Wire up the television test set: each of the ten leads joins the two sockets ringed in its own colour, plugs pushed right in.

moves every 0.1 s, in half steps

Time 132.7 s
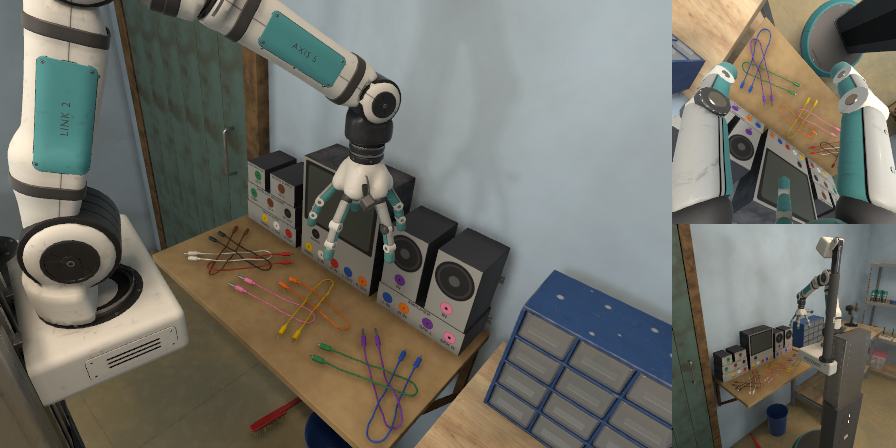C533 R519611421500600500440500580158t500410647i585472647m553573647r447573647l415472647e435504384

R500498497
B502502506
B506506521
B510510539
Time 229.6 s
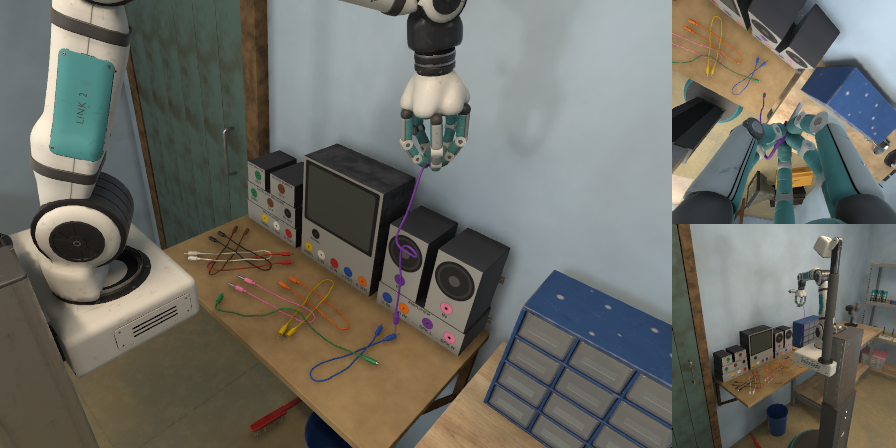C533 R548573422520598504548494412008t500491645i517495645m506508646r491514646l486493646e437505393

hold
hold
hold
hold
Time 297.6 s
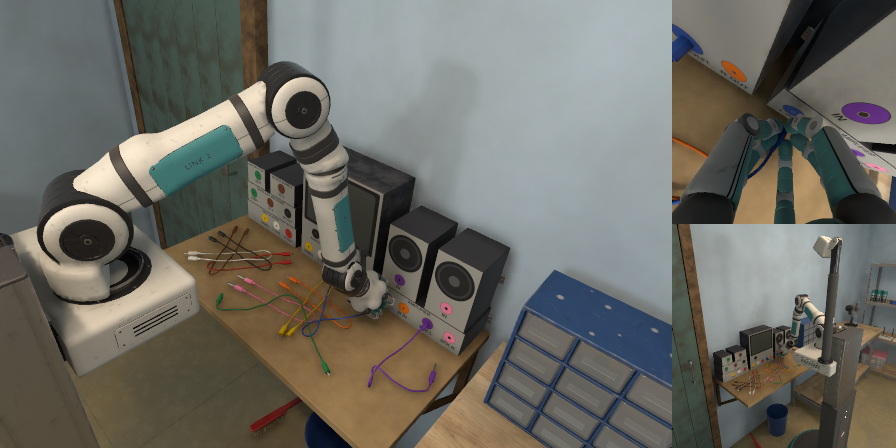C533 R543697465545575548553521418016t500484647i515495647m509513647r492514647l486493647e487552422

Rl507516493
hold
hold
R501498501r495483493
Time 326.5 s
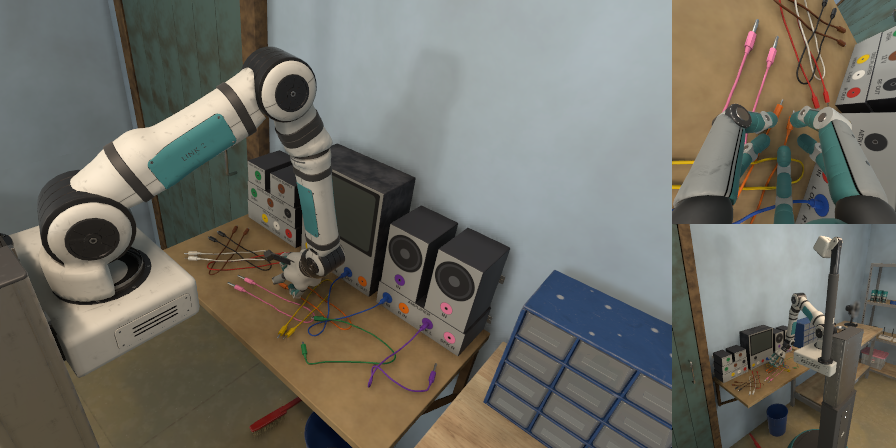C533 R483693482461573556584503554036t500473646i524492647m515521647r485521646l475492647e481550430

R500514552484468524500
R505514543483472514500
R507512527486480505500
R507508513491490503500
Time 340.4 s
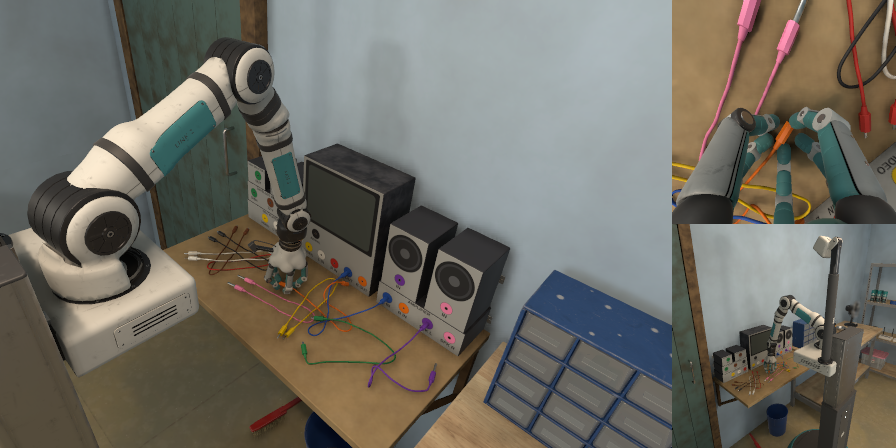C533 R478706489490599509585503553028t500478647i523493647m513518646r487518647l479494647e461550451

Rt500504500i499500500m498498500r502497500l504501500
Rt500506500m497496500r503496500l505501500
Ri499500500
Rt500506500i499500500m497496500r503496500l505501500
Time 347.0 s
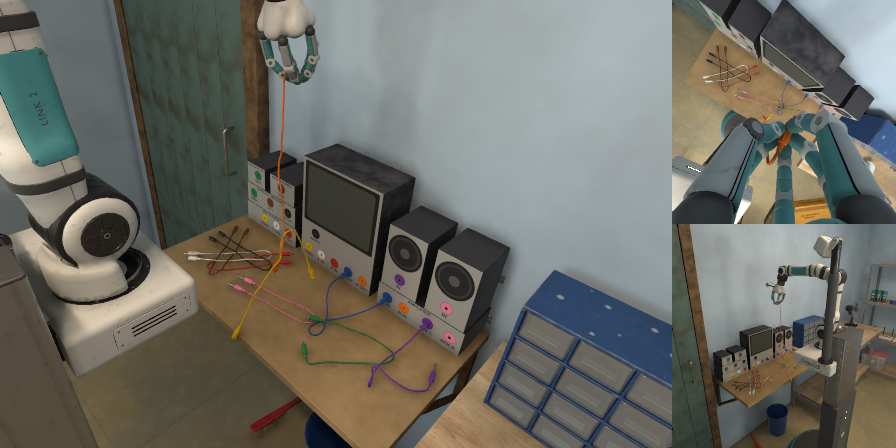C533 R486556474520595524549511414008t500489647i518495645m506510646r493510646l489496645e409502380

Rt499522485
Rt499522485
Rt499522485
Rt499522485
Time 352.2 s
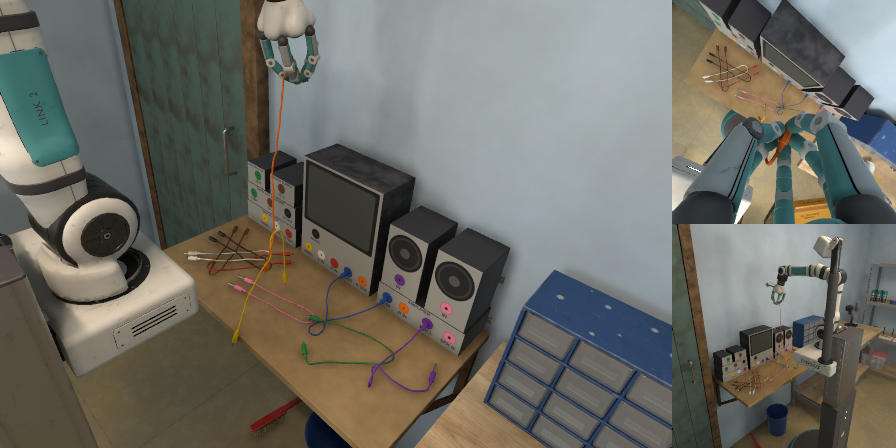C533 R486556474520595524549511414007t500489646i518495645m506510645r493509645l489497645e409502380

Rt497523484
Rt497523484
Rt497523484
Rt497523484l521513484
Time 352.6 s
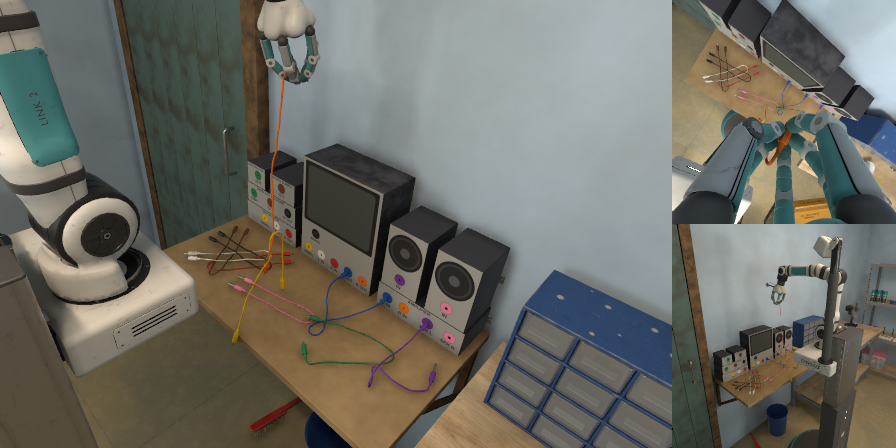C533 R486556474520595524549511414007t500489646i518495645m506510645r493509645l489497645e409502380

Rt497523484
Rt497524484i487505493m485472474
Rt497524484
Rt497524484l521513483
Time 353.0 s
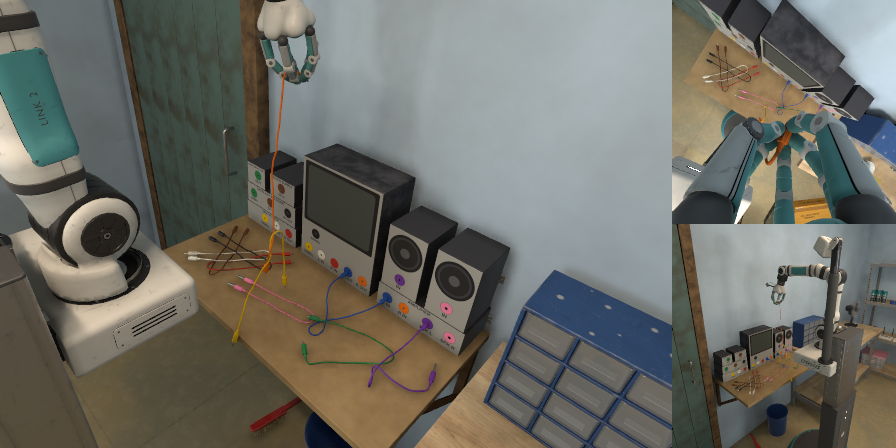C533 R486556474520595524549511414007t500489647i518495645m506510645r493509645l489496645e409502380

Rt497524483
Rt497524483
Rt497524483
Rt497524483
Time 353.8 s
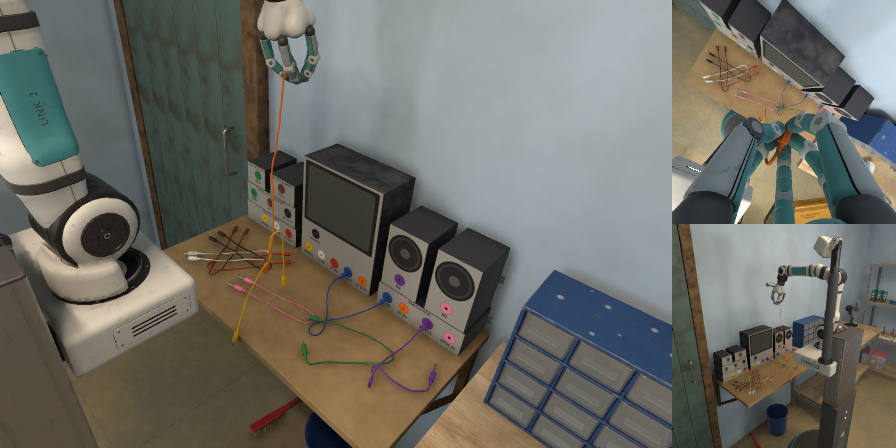C533 R486556474520595524549511414007t500489647i518495645m506510645r493509645l489496645e409502380

Rt497524483
Rt496524483
Rt496524483
Rt496524483
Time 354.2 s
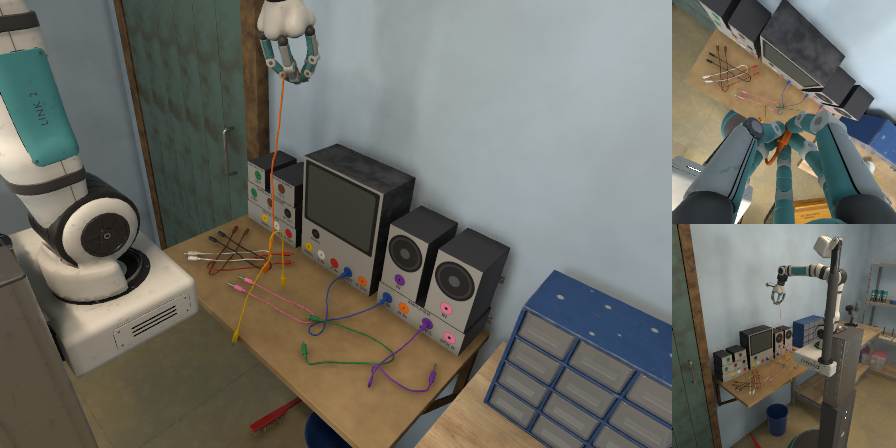C533 R486556474520595524549511414007t500489647i518495645m506510645r493509645l489497645e409502380

Rt496524483
Rt496524483
R501500499t496524483
R504500501t496524483
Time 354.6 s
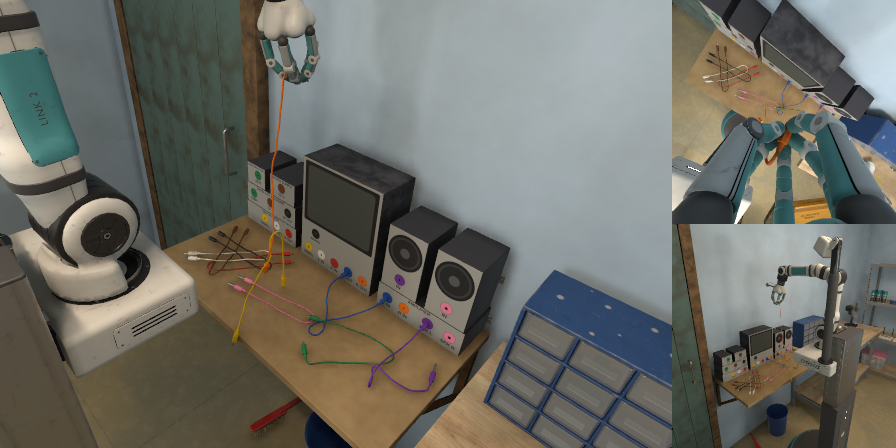C533 R486556474520595524549511414007t500489647i518495645m506510645r493509645l489497645e409502380

R511504509499500501500t496524483
R519510520t496524483
R528514532497500503500t496524483
R532516536497500503500t496524483
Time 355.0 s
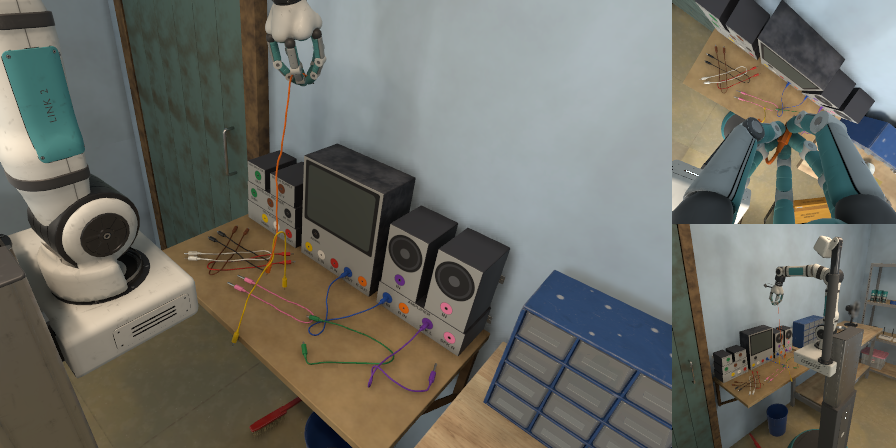C533 R489558478519596522549510413007t500489647i518495645m506510645r493509645l489497645e414502386

R533520537497500503500t496524482
R533522537497500503500t496524482
R532526536497500503500t496524482m485471473
R529530533497500503500t496524483i488505494
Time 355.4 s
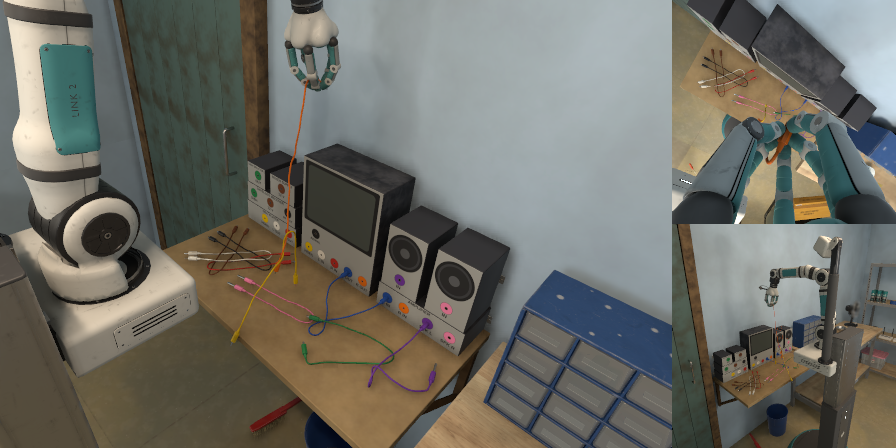C533 R496564488517597519549509413007t500489646i518495645m506510645r493509645l489497645e422503396

R526530533497500503500t496524483
R525530532497500503500t496524483
R526532530497500503500t496524483
R528532532t496524482l522512482
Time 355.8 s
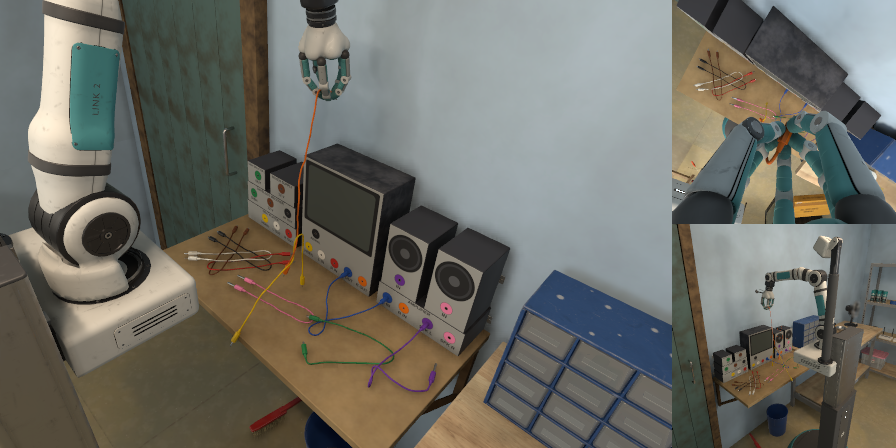C533 R502571496514598516549508413007t500489646i518495645m506510645r494509645l489497645e430505406

R528532532499500501500t496524482
R526534530497500503500t496524482
R525534529t497518489i493502497m489477482r507482488l513510490
R525536529499500501500t497518489
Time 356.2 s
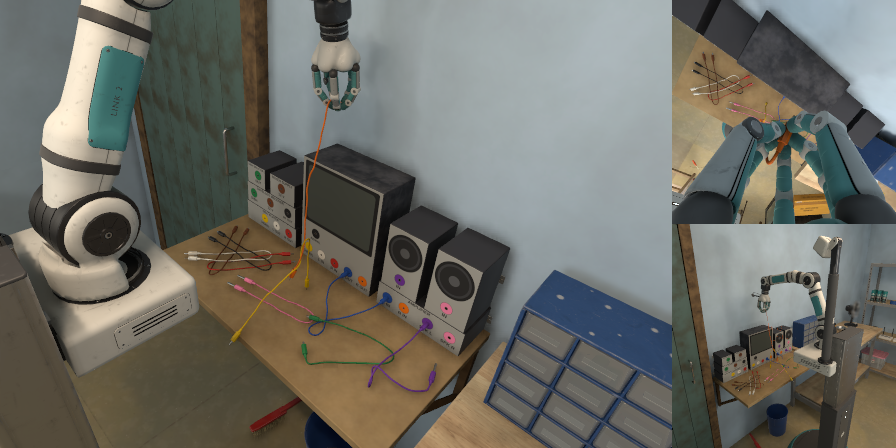C533 R508579503512598514548507413007t500489646i518495645m506510645r493509645l489496645e437509415

R524536527499500501500t497520487i491503495m487475479r509480486l516511488
R522538526499500501500t497519488i493503496m489477481r507482488l514510490
R521540524497500503500t497519488
R519544523t497519488i493503497
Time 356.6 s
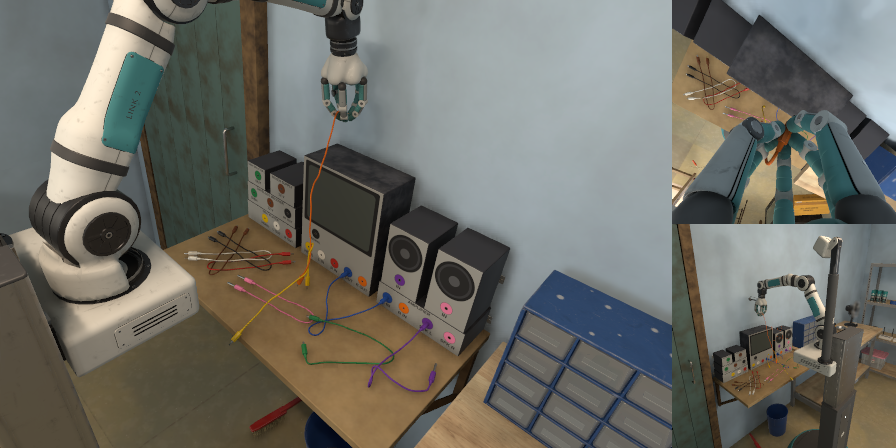C533 R513588510511599512548506413007t500488647i518494645m506510645r493509645l489496645e443515423

R517546520499500501500t497519488
R514544517497500503500t497519488
R511540512t497519488
R507534507499500501500t497519488m488478482
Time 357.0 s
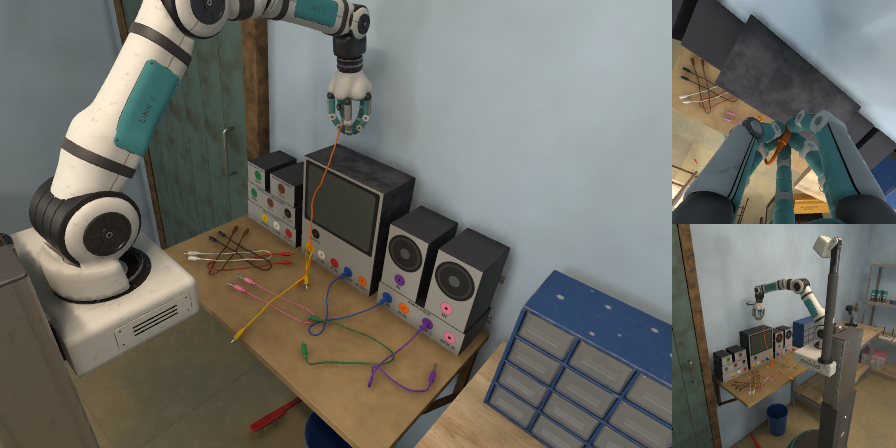C533 R516599515509599510548505413007t500488647i518494645m507510645r493509645l489496645e448520429

R503522503t497519488
R503510500t497519488
Rt497519488r507483489
Rt497519488l514509490
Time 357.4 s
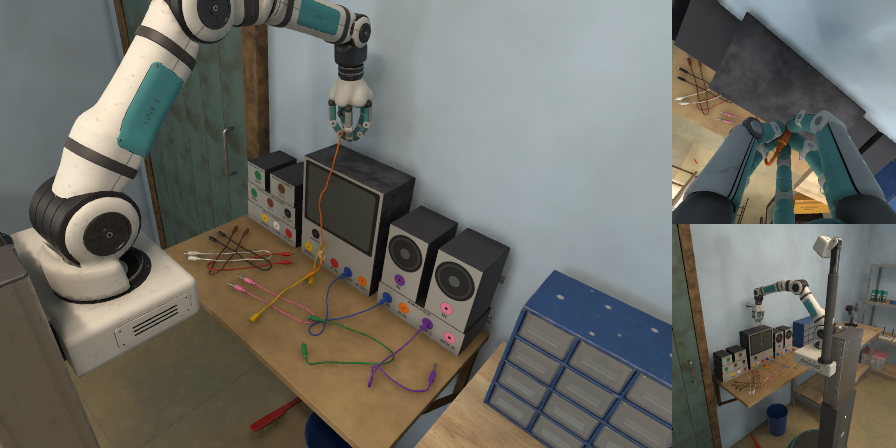C533 R517602516508599510548504412007t500488647i518494645m506510645r493509645l489496645e449521431

R500498497t497519488
Rt497519488
Rt497519488
Rt497519488
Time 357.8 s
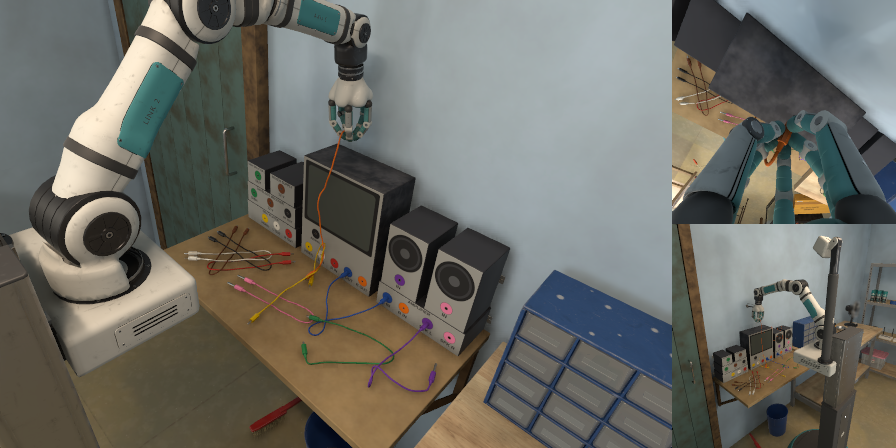C533 R517602516509599510548504412007t500488647i518494645m506510645r493509645l489496645e449522431

Rt497519488
Rt497519488
R500498494499500501500t497519488
R499502493t497519488
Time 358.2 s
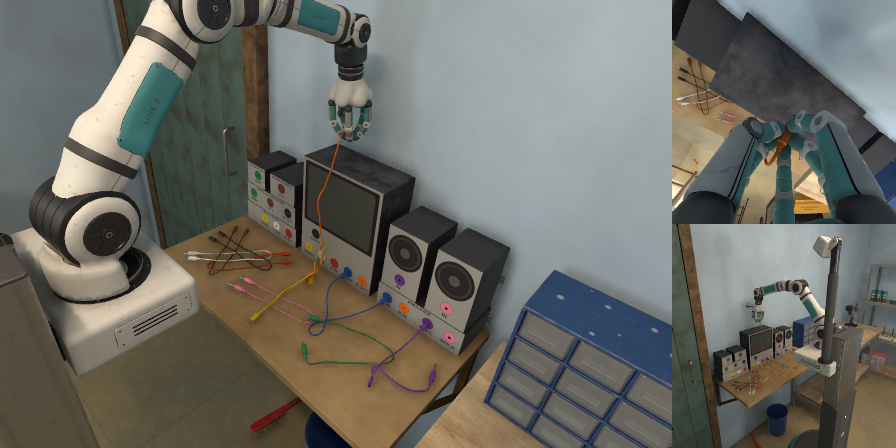C533 R517602516508599509548504412007t500488647i518494645m506510645r493509645l489496645e449522431

R497510489499500501500t497519488
R492526480497500503500t497519488
R488540470496500504500t497519488
R487548457494500506500t497519488
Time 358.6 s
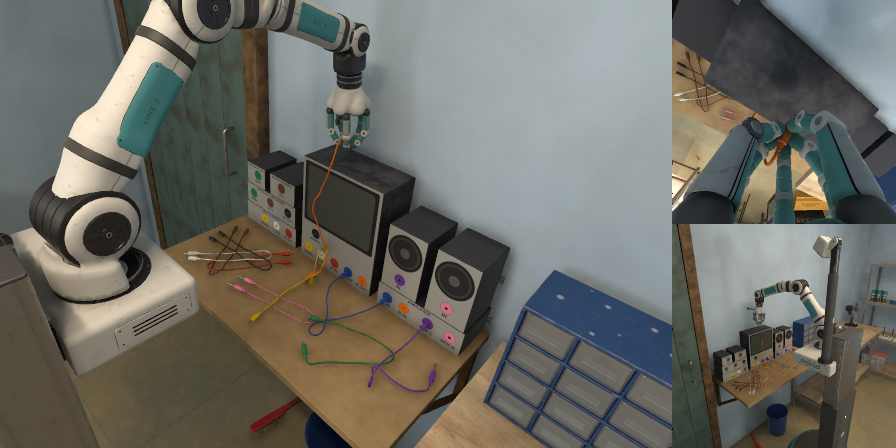C533 R515608512506600507548503412007t500488647i518494645m506510645r493509645l489496645e449521430

R485550447493500507500t497519488
R484546440494500506500t497519488
R486542436496500504500t497519488
R486538433496500504500t497520487i492504496m487477480r508482488l516509489
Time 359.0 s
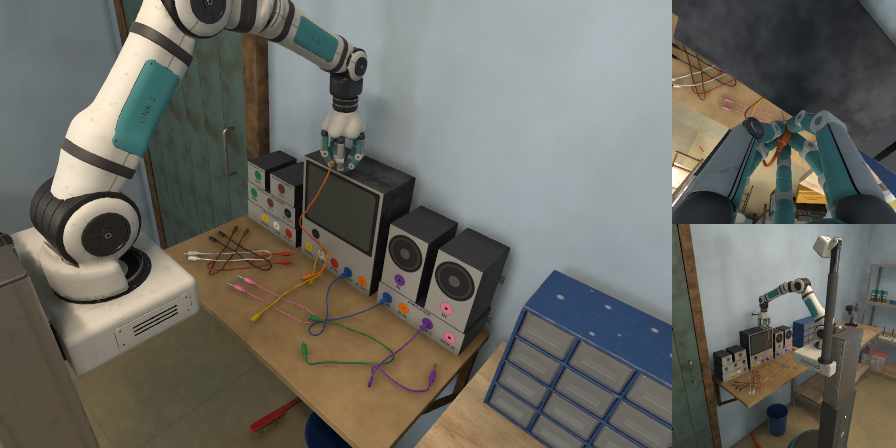C533 R512619500502600503548501412007t500488647i518494645m506510645r493509645l489496645e449519426

R487536432t497519488i493503497m488478482r507483489l514508490
R487536432499500501500t497519488
R489538430t497519488
R491540433499500501500t497519488
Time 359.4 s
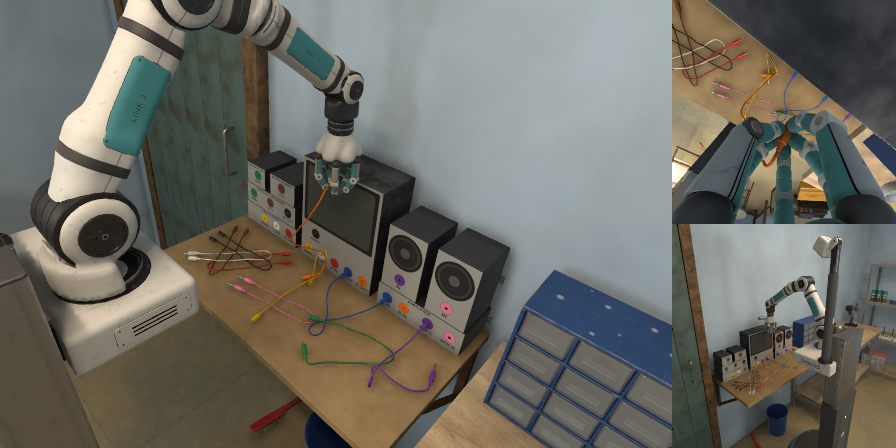C533 R509628485501600501548501412007t500488647i518494645m506510645r493509645l489496645e447515420

R493542435t497519488
R493544438t497519488r508484489
R493546438t497519488
R493548438t497519488
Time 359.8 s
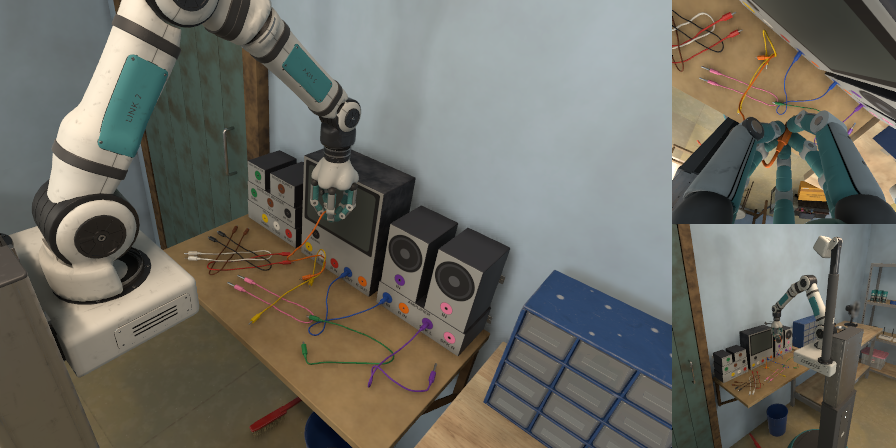C533 R508638472500600501548501412007t500488647i518494645m506510645r493509645l489496645e447514417

R494548439t497519488
R493548440t497519488
R493550440t497519488
R494550442t497519488
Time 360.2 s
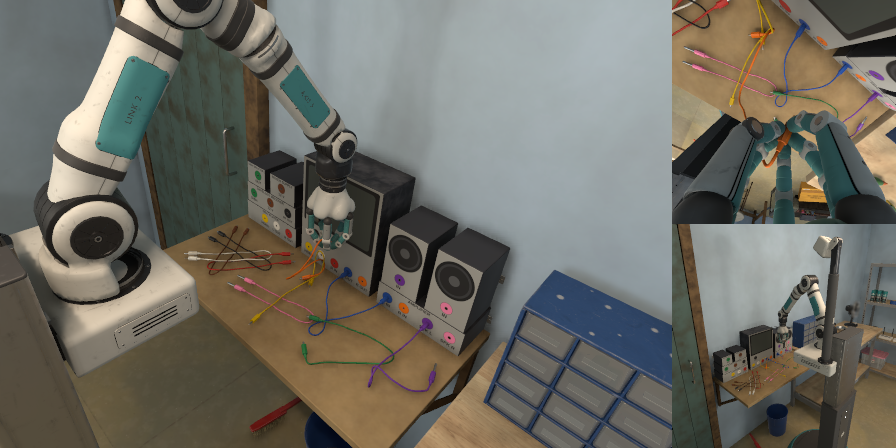C533 R506649459500600501548501412007t500488647i518494645m506510645r493509645l489496645e450514414

R495550441t497519488
R495552441t497519488
R495552443t497519488
R498554446t497519488
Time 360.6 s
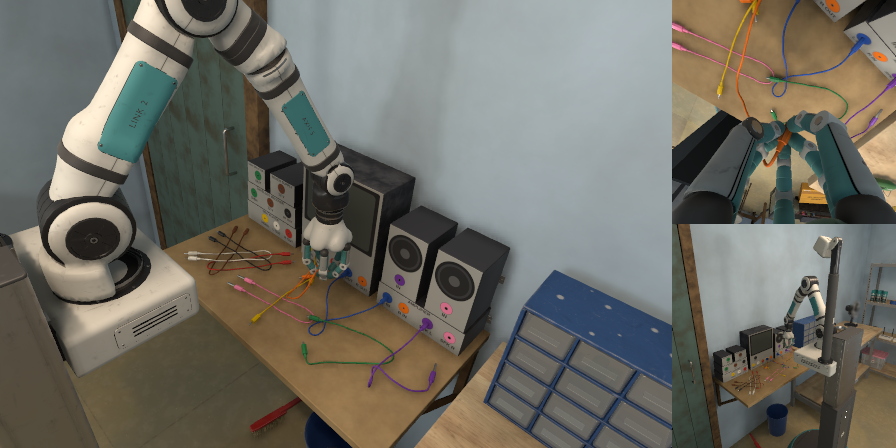C533 R506661446500600501548501412007t500488647i518494645m506510645r493509645l489496645e455516413

R500556448t497519488
R502558451t497519488
R504560455t497519488l515508490
R509564461t497519488
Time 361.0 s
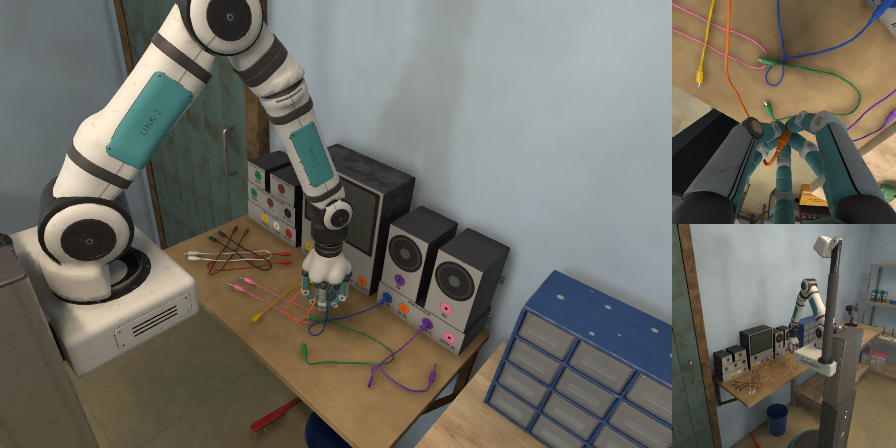C533 R506675436500600501548501412007t500488647i518494645m506510645r493509645l489496645e464522413

R516566468t497520487i491503496m488477481r508483489l516509489
R523566478t497520487
R531564489t497522485i489504494m486475478r510481486l518510486
R540560501t497524483i486505492m485473475r512479483l521510484
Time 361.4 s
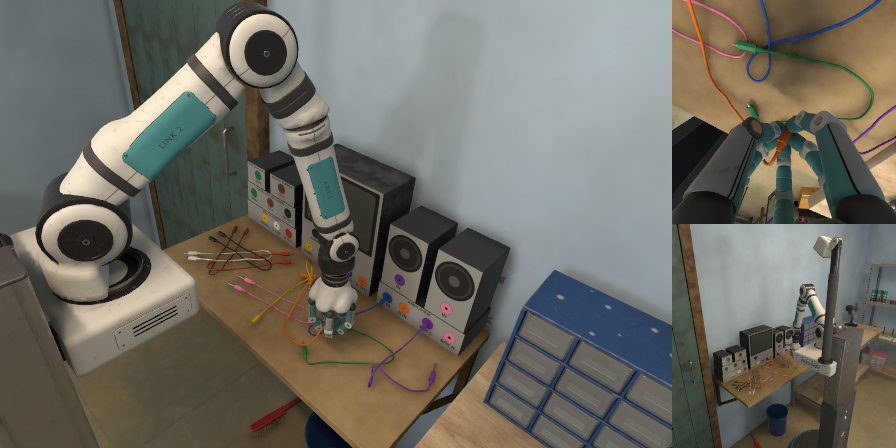C533 R512690431500600501548500412007t500488647i518494645m506510645r493509645l489496645e476533415

R546554511t497524483i485505491m484472474r512478482l522511483
R551542521t497524483
R550530529t497524483i485505492
R543516531t497521486i490504495m486475478r510482487l518509487
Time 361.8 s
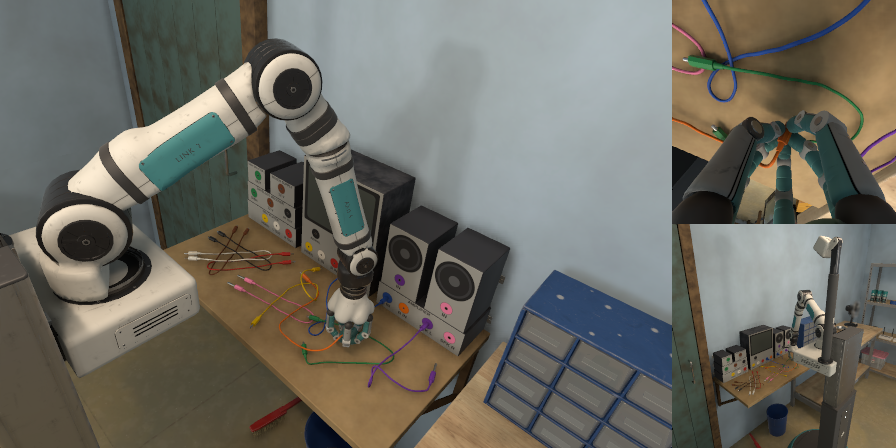C533 R523700436500600500548500412007t500489646i518495645m506510645r494509645l489496645e484544418

R533506523t497518488i493503497m488478482r507485490l514508490
R520500515t497518488
R510500507t497519488
R501508501t497519488
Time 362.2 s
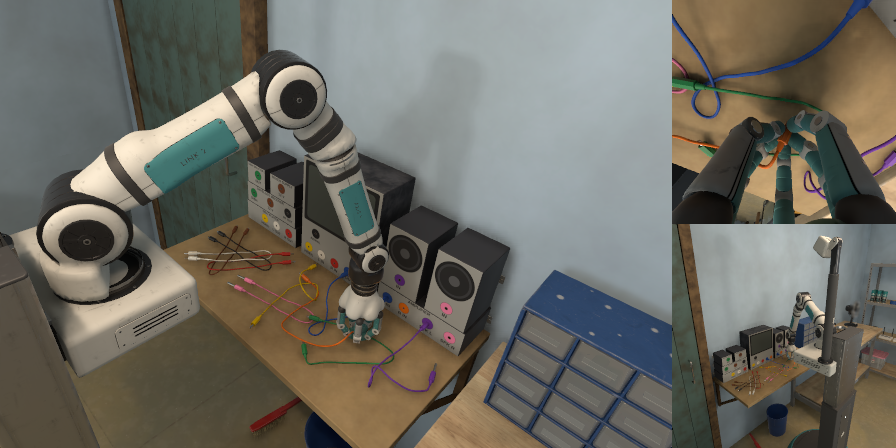C533 R528701440500600500548500412007t500488646i518494645m506510645r493509645l489496645e485548420

R499514499t497519488
R499514499t497519488
R499510499t497519488
Rt497519488
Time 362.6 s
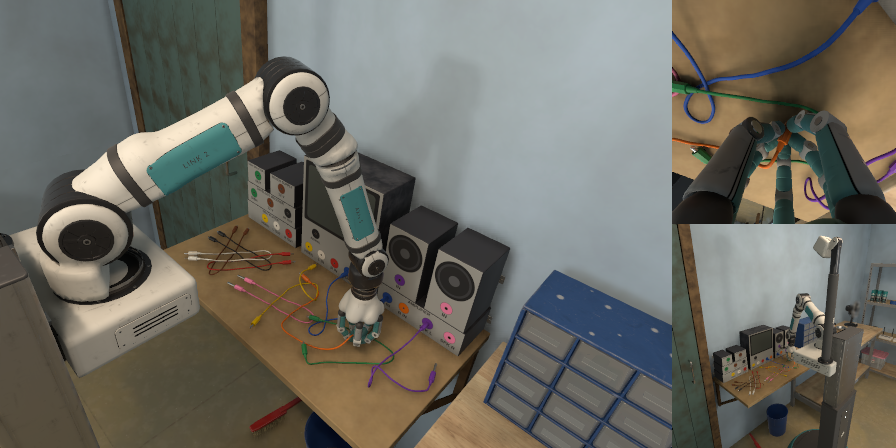C533 R528704440500600500548500412007t500488646i518494645m506510645r493509645l489496645e486550420

R499500499t497519488
Rt497521486i490503495m487475479r509483488l517509488
Rt497519488i492503496m488477482r508485490l514508490
Rt498514491i494502497m491483487r506489492l511506492
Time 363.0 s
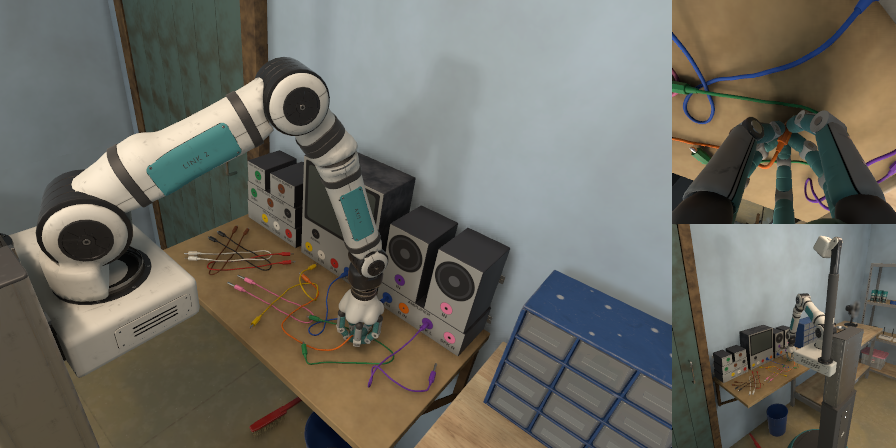C533 R528704440500600501548500412007t500488646i518494645m506510645r493509645l489496645e486550420

Rt499504498i498501499m497495497r502496498l503502498
Rt500499500i501500500m500501500r499500500l499500500
hold
Ri501500500m501500499r500500499
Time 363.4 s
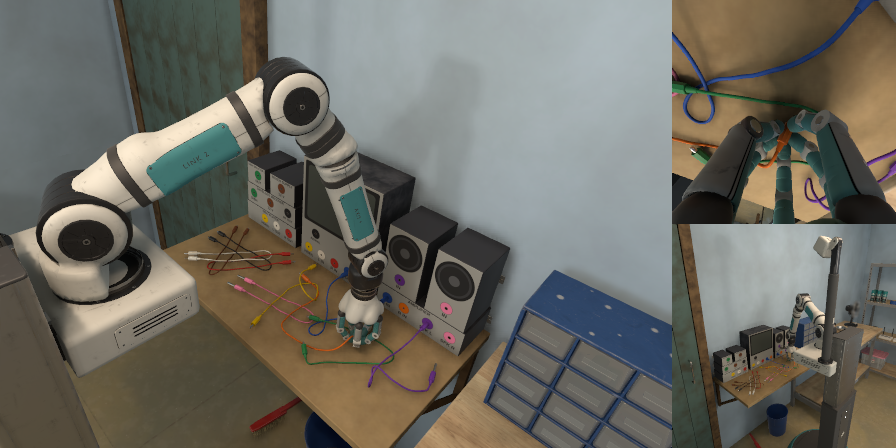C533 R528704440500600501548500412011t500486647i519494645m507512646r492511646l487495646e486550420

Rt500499499i501499500r500500499l500500499
Rt500497499i504498500m502502499r499502499l497499499
Rt500490499i509497501m505506500r495506500l492498500
Rt500487500i514495502m508509501r493510501l488497501
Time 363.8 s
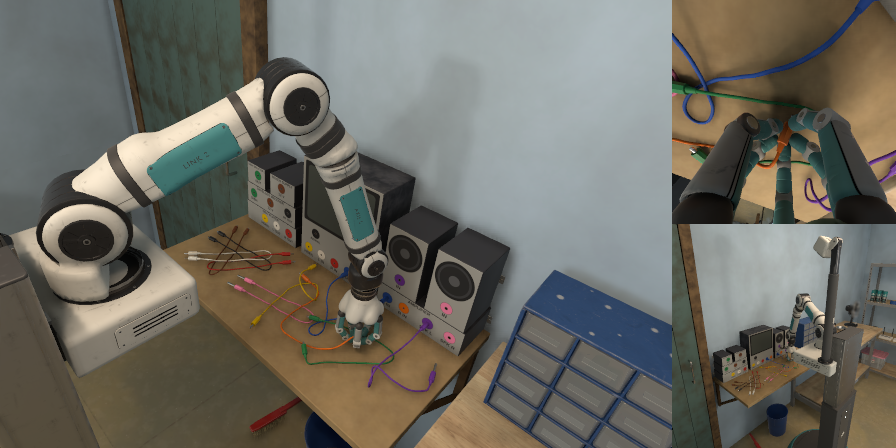C533 R528704440500600500548500412017t500483646i523493645m509514645r491513645l484494645e487550420

Rt500491500i510497501r494508501l491497501
Rt500496501i504498501
Ri499500501l498499501
Ri497501500
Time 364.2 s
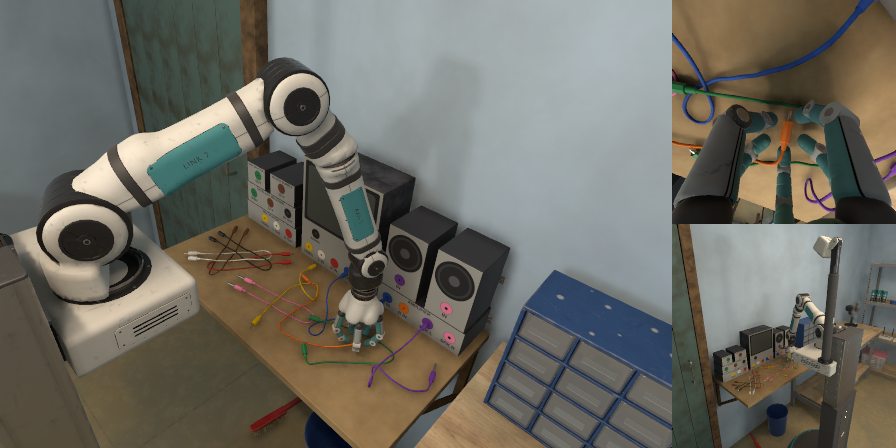C533 R528704440500600500548500412036t500474647i531490647m515521646r485521646l476492646e487550420

hold
R499496499i497501500
R499494499i497501500
R499492499i497501500
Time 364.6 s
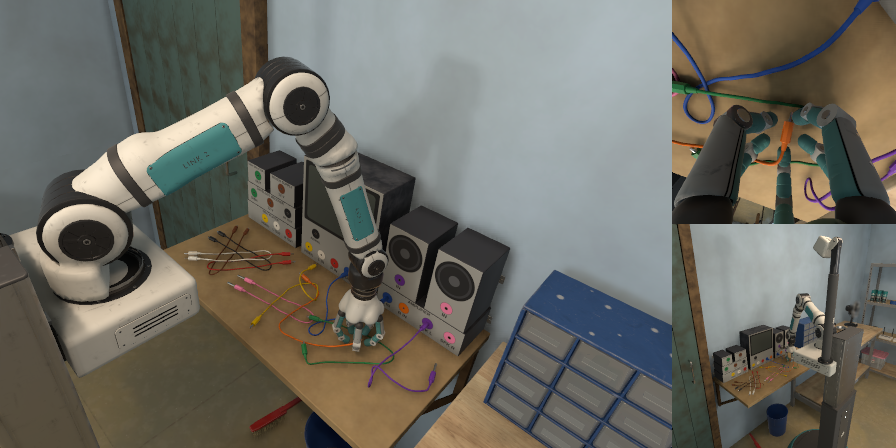C533 R528704440500600500548500412037t500474647i528491647m515521646r485521646l475492647e486550420

R499486499i497501500
R499478499
R499464499
R499452499
